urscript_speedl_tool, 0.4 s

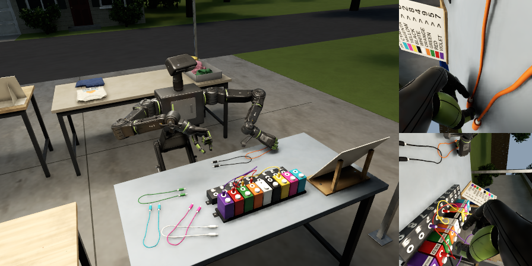R 8 704 1095, 40 72 -57, 82 0 57, 13, tips 15 27 124, 15 67 125, 6 43 74, -10 40 66, -22 39 59. L 438 922 1432, 64 65 40, -54 1 84, 8, tips 15 -30 124, 16 -64 125, 7 -43 68, -10 -41 61, -22 -40 55. Base. Camera 935, -2 49 87, 100 4 0

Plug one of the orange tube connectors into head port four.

speedl(in_tool([0.000, -0.001, -0.001, 0.00, 0.00, 0.00]), a=5) # right
rq_move(221) # right
set_thumb([0.000, 0.000, 0.000]) # right
set_index([0.000, 0.000, 0.000]) # right
set_middle([0.000, 0.000, 0.000]) # right
set_ring([0.000, 0.000, 0.000]) # right
set_little([0.000, 0.000, 0.000]) # right
speedl(in_tool([0.005, 0.000, 0.004, 0.00, 0.00, 0.00]), a=5) # left
rq_move(238) # left
set_thumb([0.000, -0.007, -0.001]) # left
set_index([0.001, 0.008, -0.001]) # left
set_middle([0.000, 0.001, 0.007]) # left
set_ring([0.000, 0.001, 0.011]) # left
set_little([-0.001, 0.001, 0.005]) # left
set_base([0.000, 0.000, 0.000])
